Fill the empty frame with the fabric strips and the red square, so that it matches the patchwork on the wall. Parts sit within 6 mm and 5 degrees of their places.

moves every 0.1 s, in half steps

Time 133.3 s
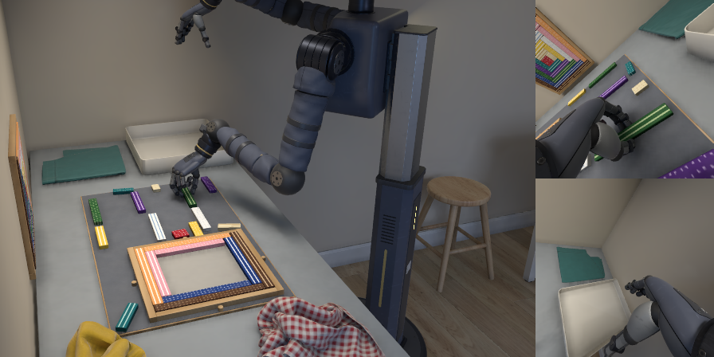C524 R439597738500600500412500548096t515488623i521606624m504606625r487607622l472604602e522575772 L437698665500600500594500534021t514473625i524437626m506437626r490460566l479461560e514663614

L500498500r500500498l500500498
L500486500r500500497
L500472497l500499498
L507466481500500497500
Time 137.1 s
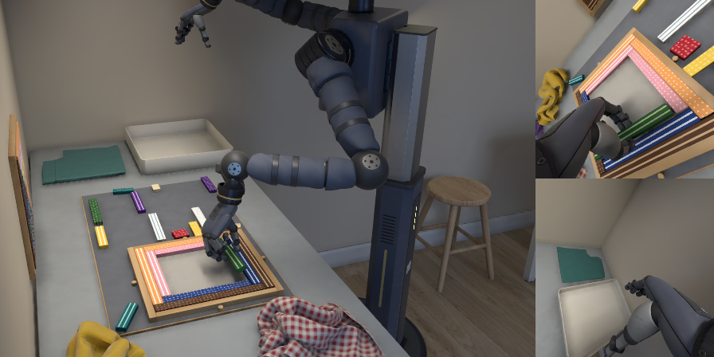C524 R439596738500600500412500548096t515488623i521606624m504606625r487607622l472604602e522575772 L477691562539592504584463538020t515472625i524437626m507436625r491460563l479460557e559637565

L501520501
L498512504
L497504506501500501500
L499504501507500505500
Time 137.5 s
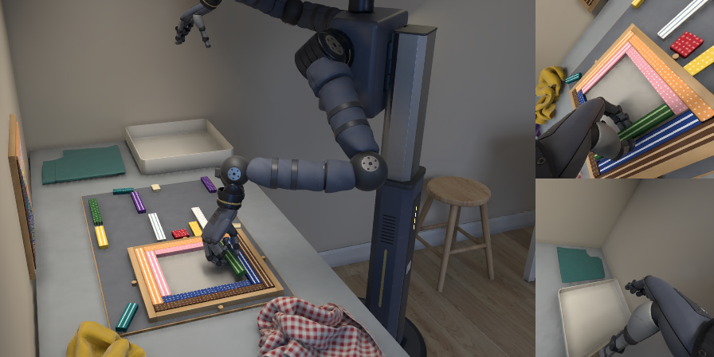C524 R439597738500600500412500548096t515488623i521606624m504606625r487607622l472604602e522575772 L476694563539592505584463539020t515472625i524437626m507436625r491460563l479460557e559638566

L501506499511500506500
L503506497514500506500
L500506497512500505500t501496499m500501500r500499499
L501502499t500499500i500501500r500500499
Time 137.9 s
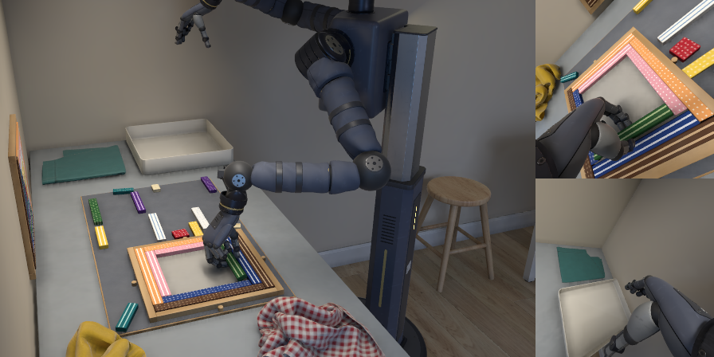C524 R439596738500600500412500548096t515488623i521606624m504606625r487607622l472604602e522575772 L477695563535593513586463536021t515472625i524437626m507436625r491460563l479460557e561638567

L500498500t500501500i500499500m500499500r500501500
Lt500502500i500498500m500498500r500501501
L500498500t500503500i500496500m500496500
Lt500504500i500495500m500495500
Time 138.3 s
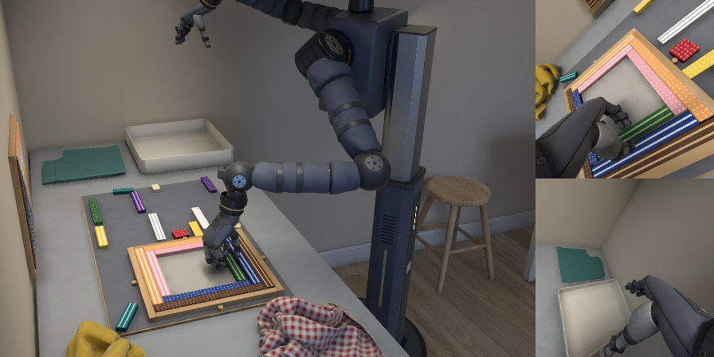C524 R439597738500600500412500548096t515488623i521606624m504606625r487607622l472604602e522575772 L476695563535593514586463535025t514474625i524434626m507433626r491460563l479460557e561638567

Lm500497500r500499501l500500501
Lr500500502
Ll500500502
Lt501500500
L501500501r499499501l500501501
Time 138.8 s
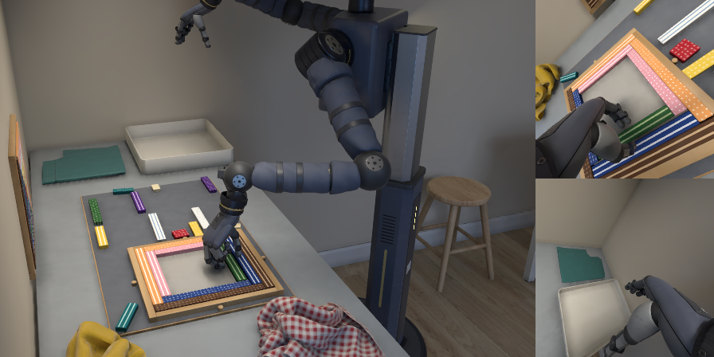C524 R439597738500600500412500548096t515488623i521606624m504606625r487607622l472604602e522575772 L477695563535593513586463535032t515477625i524430626m507430626r491460565l479460559e561638567

L508500503
L515500505
L512498505
L508500503i499500500
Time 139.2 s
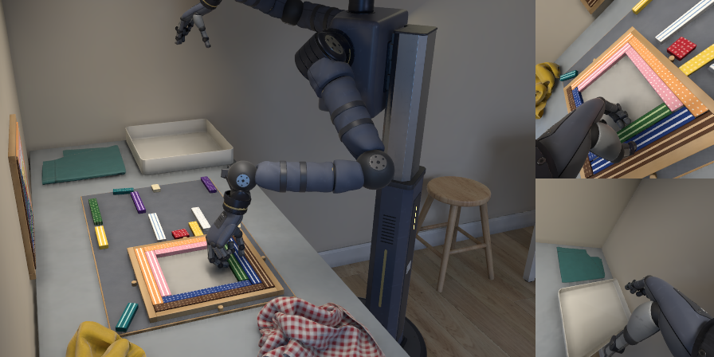C524 R439596738500600500412500548096t515488623i521606624m504606625r487607622l472604602e522575772 L479695563535593513586463535032t515477625i524430626m507430626r490460566l478461559e563638568

L500500500
L496496498
L494480500
L493466501t500497499i500502499m500501499
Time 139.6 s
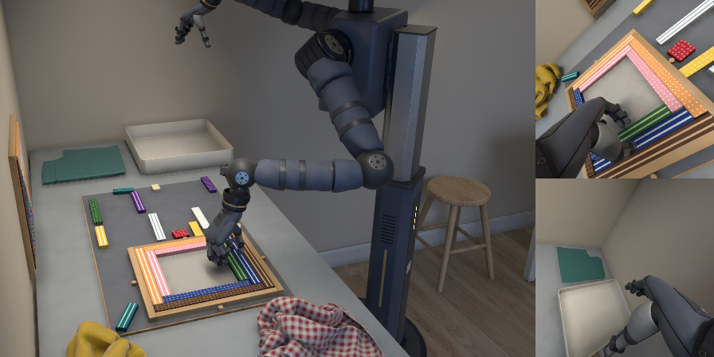C524 R439597738500600500412500548096t515488623i521606624m504606625r487607622l472604602e522575772 L478692563535593514586463535031t515477625i523430626m507430626r490460566l478461559e563637568

L482470510498502507500i500502500m500502500
L468482524495502512500
L444490542493502517500
L425492554492502521500
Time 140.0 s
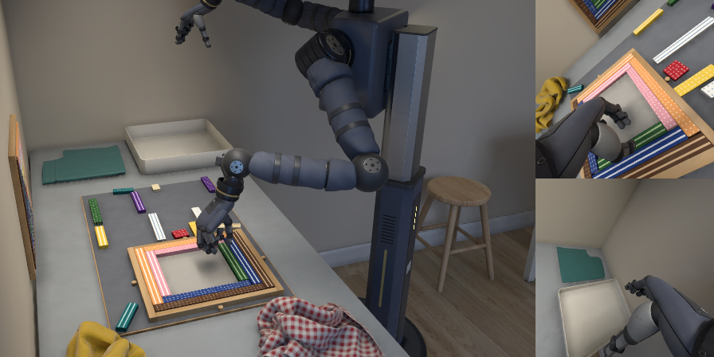C524 R439596738500600500412500548096t515488623i521606624m504606625r487607622l472604602e522575772 L469689570526596510589473535027t515474624i523432626m507432626r490460566l478461559e560639568

L415496561492502524500
L413498562493500522500
L415498564493500522500
L415498564492502524500e442534525
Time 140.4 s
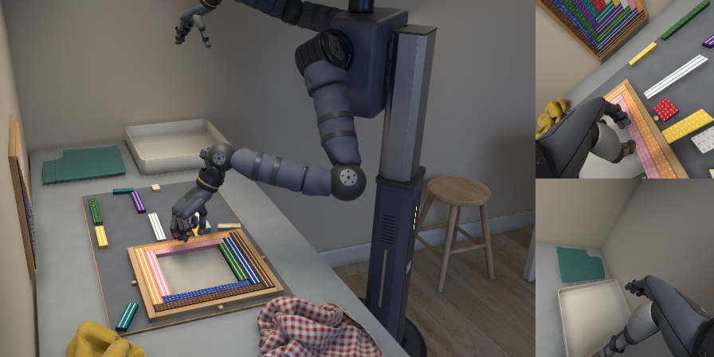C524 R439597738500600500412500548096t515488623i521606624m504606625r487607622l472604602e522575772 L450689583509599504593490536027t515474624i523432626m507432626r490460566l478461559e548648573

L415498564492502521500
L413500562495502515500
L412500561498500510500
L410500562
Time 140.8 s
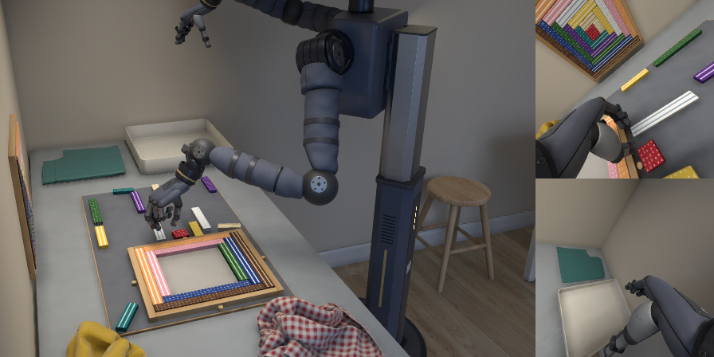C524 R439596738500600500412500548096t515488623i521606624m504606625r487607622l472604602e522575772 L430689596500600500594500535027t515474624i523432626m507432626r490460566l478461559e532654580

L410500562
L412500561
L412498561
L410498562
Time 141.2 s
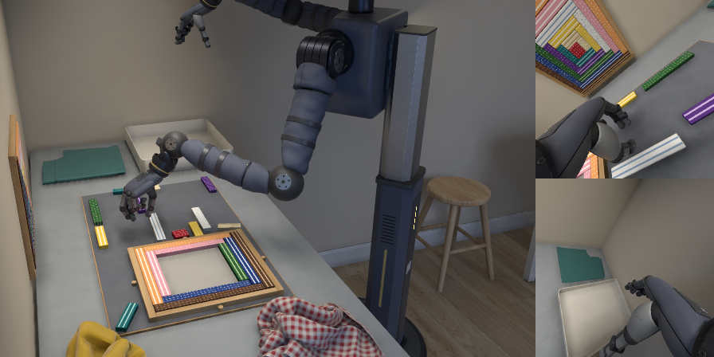C524 R439596738500600500412500548096t515488623i521606624m504606625r487607622l472604602e522575772 L411689609500600500593500535027t515474624i523432626m507432626r490460566l478461559e512656590

L410498562
L410500562
L410500562
L413500562
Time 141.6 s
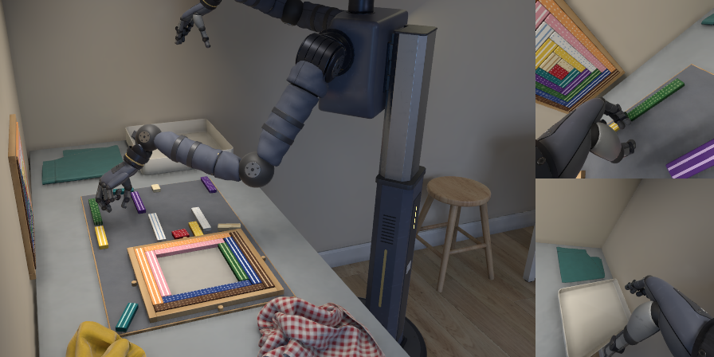C524 R439597738500600500412500548096t515488623i521606624m504606625r487607622l472604602e522575772 L392689622500600500593500535027t515474624i523432626m507432626r490460566l478461559e493653603

L415504561
L418508558
L434510546
L454510533
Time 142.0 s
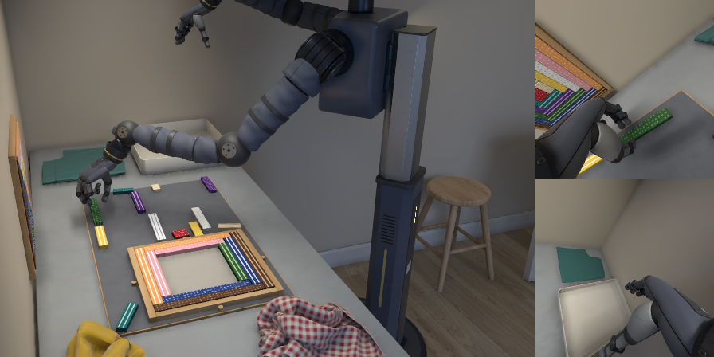C524 R439597738500600500412500548096t515488623i521606624m504606625r487607622l472604602e522575772 L376690633500600500594500535027t515474624i523432626m507432626r490460566l478461559e478645617

L478508517
hold
hold
hold
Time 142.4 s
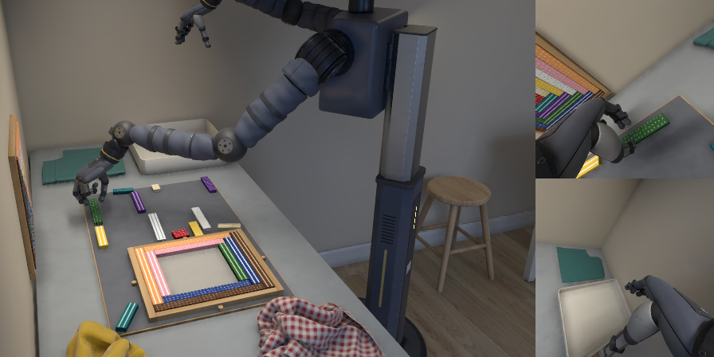C524 R439596738500600500412500548096t515488623i521606624m504606625r487607622l472604602e522575772 L374691634500600500594500535027t515474624i523432626m507432626r490460566l478461559e475642620

hold
hold
L501516499
L503530497
L503534497499500499500
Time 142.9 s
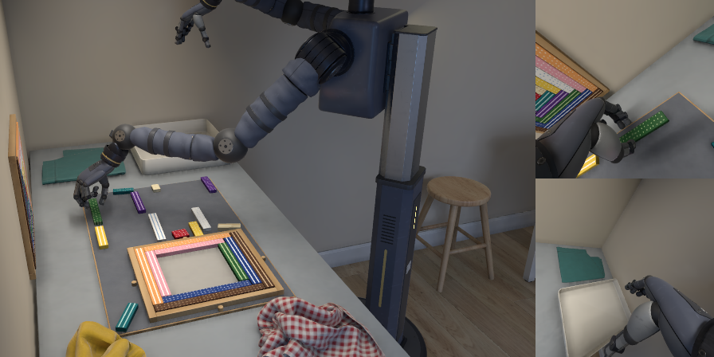C524 R439597738500600500412500548096t515488623i521606624m504606625r487607622l472604602e522575772 L375694634500600500594500535027t515474624i523432626m507432626r490460566l478461559e476643620

L500528500
L500518503
L501510501
L501504499
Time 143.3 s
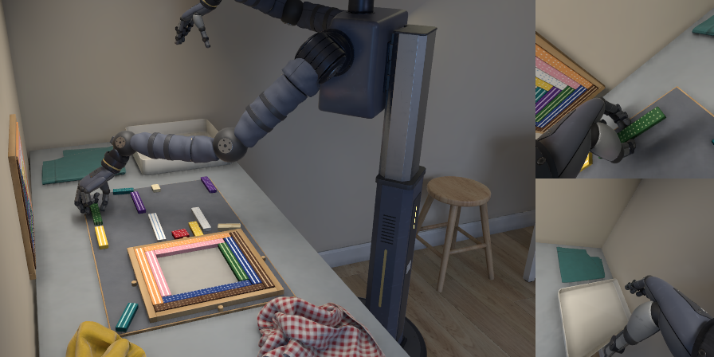C524 R439597738500600500412500548096t515488623i521606624m504606625r487607622l472604602e522575772 L375698634500600500594500535027t515474624i523432626m507432626r490460566l478461559e475643621

hold
hold
Lt500497501i500505500m500505500
Li500506500m500506500
Lt500496500i500507500m500506500
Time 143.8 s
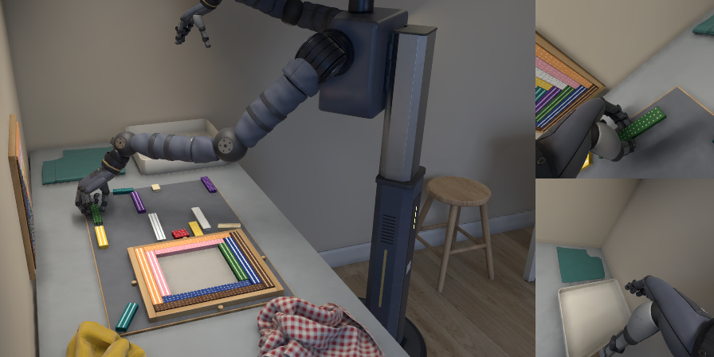C524 R439597738500600500412500548096t515488623i521606624m504606625r487607622l472604602e522575772 L375698634500600500594500535022t515473625i523436626m507436626r490460566l478461559e475643621

Lt500498499i500502499m500501499
L500500500t500496499i500502499m500502499r500500499
L500486500r500500498l501500499
L501472499r500500497l501500498
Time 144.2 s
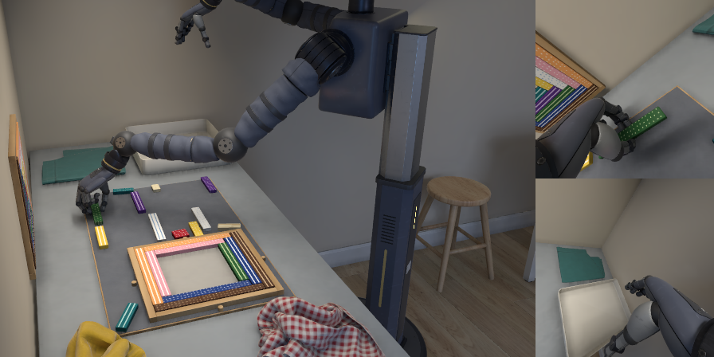C524 R439597738500600500412500548096t515488623i521606624m504606625r487607622l472604602e522575772 L375698634500600500594500535021t515472625i524437626m507437626r490460565l479461559e475643621

L513464485497490503500
L531466469496480504500
L552470447496472504500e542532460
L567476428494466505500
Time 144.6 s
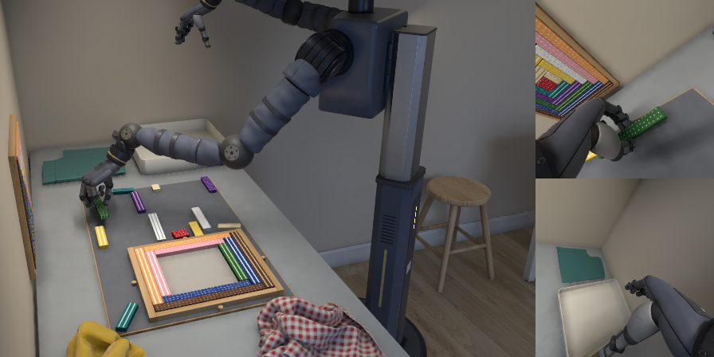C524 R439597738500600500412500548096t515488623i521606624m504606625r487607622l472604602e522575772 L381691628498600497588503547021t515472625i524437626m507436626r490460563l479461557e481647616

L575486419494464505500
L576494417493462504500
L579500418491462502500
L578500419491462502500
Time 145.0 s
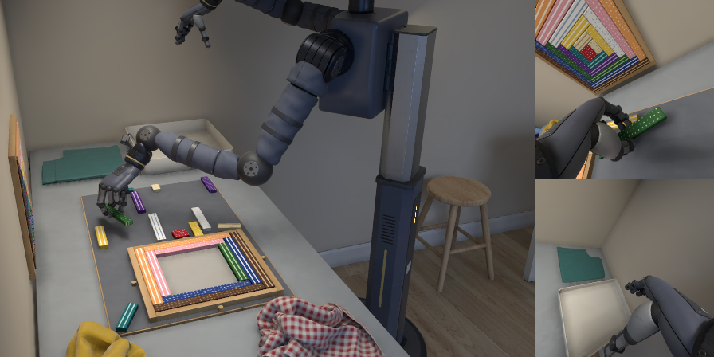C524 R439596738500600500412500548096t515488623i521606624m504606625r487607622l472604602e522575772 L397689610495600492572509569021t515472625i524437626m507436626r490460563l479461557e494654607

L576502417491462502500
L576502417490462501500e550514469
L578502416492464500500e548510470
L578500416492462500500e548508473
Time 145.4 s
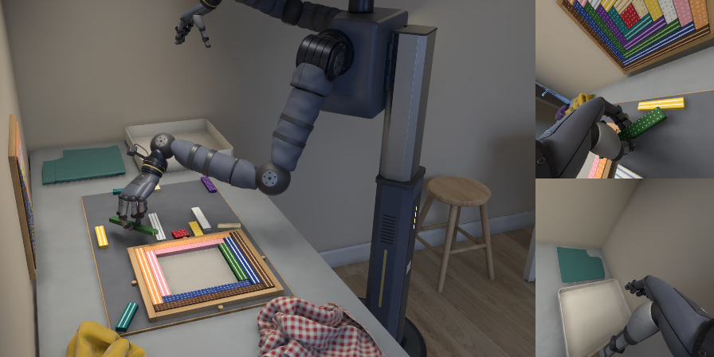C524 R439596738500600500412500548096t515488623i521606624m504606625r487607622l472604602e522575772 L413689592497599484551515585021t515472625i524437626m507436626r490460563l479461557e505658600

L578502419492462500500
L576500417490462498500
L575500416490462498500
L575500416490462498500
